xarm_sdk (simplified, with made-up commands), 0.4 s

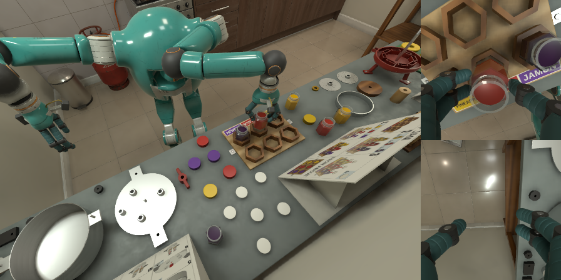R 454 -358 984, -1 -1 -100, 96 28 -1, 64, tips 0 -41 146, 12 40 147, -12 40 147. L 472 324 898, -1 1 -100, -22 -97 -1, 44, tips 0 29 145, 12 -32 146, -12 -32 146. Base. Camera 922 56 1464, -57 8 -82, 22 97 -6
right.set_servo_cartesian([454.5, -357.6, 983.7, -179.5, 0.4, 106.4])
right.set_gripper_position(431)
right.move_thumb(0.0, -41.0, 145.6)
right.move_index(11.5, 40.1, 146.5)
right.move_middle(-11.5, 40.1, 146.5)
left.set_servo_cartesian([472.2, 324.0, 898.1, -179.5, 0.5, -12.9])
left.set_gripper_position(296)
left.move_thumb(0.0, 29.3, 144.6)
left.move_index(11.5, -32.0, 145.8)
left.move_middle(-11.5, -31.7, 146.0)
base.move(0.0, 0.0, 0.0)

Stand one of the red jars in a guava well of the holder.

right.set_servo_cartesian([454.4, -357.7, 983.6, -179.5, 0.4, 106.4])
right.set_gripper_position(432)
right.move_thumb(0.0, -41.5, 145.6)
right.move_index(11.5, 40.0, 147.0)
right.move_middle(-11.5, 40.0, 147.0)
left.set_servo_cartesian([471.1, 325.1, 893.2, -179.5, 0.5, -12.9])
left.set_gripper_position(196)
left.move_thumb(0.0, 5.3, 136.6)
left.move_index(11.5, -13.1, 141.2)
left.move_middle(-11.5, -11.3, 141.0)
